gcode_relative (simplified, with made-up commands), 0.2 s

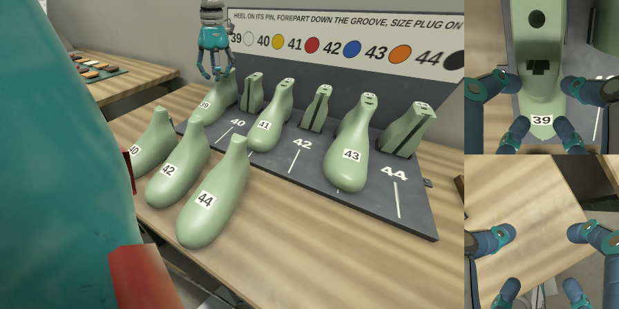R 403 -232 221, 26 -6 -96, -82 -54 -19, 62, tips 0 -38 123, 37 0 123, 0 37 123, -37 0 123. L 439 527 134, 3 3 -100, 90 -44 1, 41, tips 0 30 122, 31 0 123, 0 -24 122, -24 0 121. Base. Head 51 43. Camera 129 65 311, 46 57 -68, 78 -63 0

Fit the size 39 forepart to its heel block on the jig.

T1 G91 G1 X9.4 Y47.6 Z-2.2 A0.4 B1.5 C-4.4 S62.6
T2 G91 G1 X-4.4 Y-17.1 Z27.9 A0.3 B-1.3 C-1.3 S61.5
T2 M100 (thumb) 0.0 6.6 0.4
T2 M100 (index) 5.7 0.0 -0.4
T2 M100 (middle) 0.0 -8.9 0.2
T2 M100 (ring) -7.9 0.0 0.2
